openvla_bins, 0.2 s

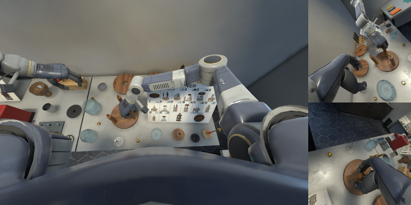R -135 64 669, 13 32 94, -85 53 -6, 29, tips 14 25 124, 24 69 125, 6 69 125, -10 40 61, -22 40 56. L -389 -81 531, 5 38 92, -92 37 -11, 44, tips 15 -17 124, 24 -76 125, 6 -76 125, -10 -41 66, -21 -39 60. Base. Head -3 66. Camera 766, 0 -41 -91

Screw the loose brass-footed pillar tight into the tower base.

128 128 126 139 104 46 78 128 128 128 128 128 128 128 128 128 128 127 129 128 128 128 128 128 128 128 128 128 117 128 128 128 128 128 128 128 128 128 128 128 128 128 128 128 128 128 128 128 128
